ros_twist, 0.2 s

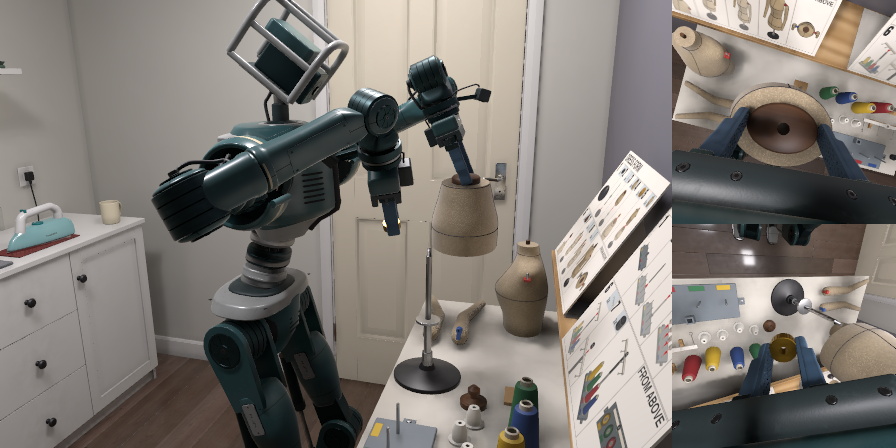R 355 -239 1190, 4 39 -92, -28 89 36, 27. L 444 -18 1239, 38 4 -92, 11 -99 0, 79. Base. Camera 607 -1141 1437, -36 90 -26, 93 36 -2

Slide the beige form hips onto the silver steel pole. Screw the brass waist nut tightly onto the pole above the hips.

right_twist: {linear: {x: 0.010, y: -0.011, z: 0.089}, angular: {x: 0.13, y: 0.03, z: -0.20}}
right_gripper: {position: 0.019}
left_twist: {linear: {x: -0.109, y: -0.076, z: 0.068}, angular: {x: 0.01, y: 0.01, z: 0.05}}
left_gripper: {position: 0.068}
cmd_vel: {linear: {x: 0.000, y: 0.000}, angular: {z: 0.00}}
